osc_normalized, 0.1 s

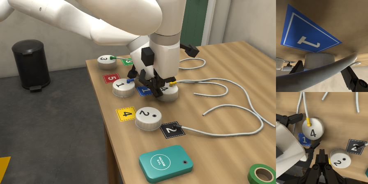R 677 -249 96, 7 19 -98, -1 -98 -19, 0. L 730 -191 30, 37 -51 -77, 81 59 0, 89. Camera 354 -819 503, 34 75 -57, 92 -40 2

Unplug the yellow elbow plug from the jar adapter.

[0.097, 0.033, 0.017, -0.050, -0.003, 0.068, 0.42, -0.026, 0.037, 0.079, -0.035, -0.023, 0.006, -1.00]
